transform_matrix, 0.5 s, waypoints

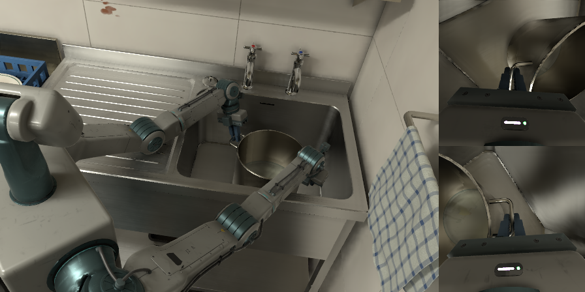R 896 -75 171, 44 12 -89, 28 -96 1, 9. L 814 247 173, 6 -32 -95, 30 -90 32, 9. Camera 22 -548 1197, 48 54 -69, 79 -61 7
right matrix: 0.853 0.283 0.439 0.896 0.256 -0.959 0.119 -0.075 0.455 0.011 -0.890 0.171; gripper: 0.009
left matrix: 0.954 0.295 0.055 0.814 0.297 -0.899 -0.322 0.247 -0.045 0.323 -0.945 0.173; gripper: 0.009

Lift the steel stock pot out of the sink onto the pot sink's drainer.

right matrix: 0.844 0.287 0.453 0.883 0.260 -0.958 0.122 -0.052 0.469 0.015 -0.883 0.207; gripper: 0.000
left matrix: 0.961 0.268 0.063 0.808 0.274 -0.906 -0.322 0.273 -0.029 0.327 -0.945 0.203; gripper: 0.000
